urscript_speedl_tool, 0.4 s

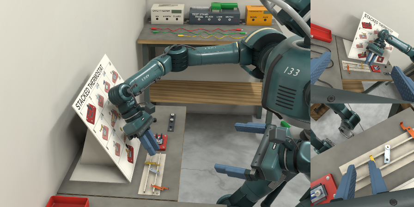R -20 701 1034, 48 84 -23, -39 -3 -92, 24. L 160 486 718, -78 23 58, 48 -37 79, 110. Base. Camera 754, -1 46 89, 100 2 0

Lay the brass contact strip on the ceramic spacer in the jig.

speedl(in_tool([-0.009, 0.039, 0.025, 0.32, -0.07, -0.40]), a=5) # right
rq_move(200) # right
speedl(in_tool([0.000, 0.000, 0.000, 0.00, 0.00, 0.00]), a=5) # left
rq_move(0) # left
set_base([0.000, 0.000, 0.000])
